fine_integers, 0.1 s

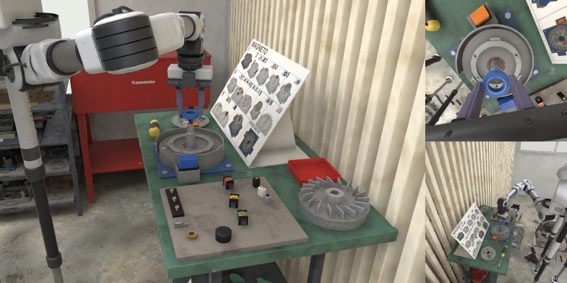R 586 120 133, 0 0 -100, 100 -7 0, 43. Base. Camera 636 -888 519, 1 90 -43, 100 0 2
58567,11992,13324,22987,21391,9,4311,0,0,0

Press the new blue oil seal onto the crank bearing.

58566,11992,11724,22972,21387,9,3312,0,5,2
